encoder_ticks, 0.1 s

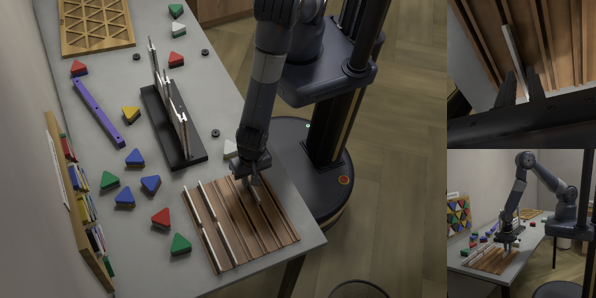R joints -46 60 93 1 27 134, 356 307 33, -1 0 -100, 100 2 -1, 19. Torso joints 587. Base. Camera 676 913 1167, -21 -53 -82, -93 38 -1
1528,2732,3107,2057,2354,3574,19,587,0,0,2048

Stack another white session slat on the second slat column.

1525,2731,3109,2051,2352,3581,19,587,0,0,2048
